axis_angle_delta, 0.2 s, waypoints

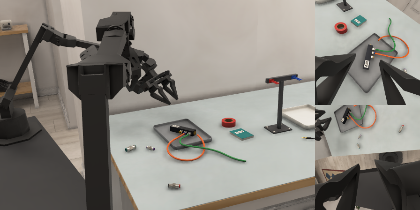R 327 -32 1096, 15 33 -93, -8 -93 -35, 30. L 602 198 925, 31 -59 -75, -90 -43 -4, 48. Camera -101 -1000 1423, 44 83 -35, 87 -49 -6

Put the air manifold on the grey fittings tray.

done
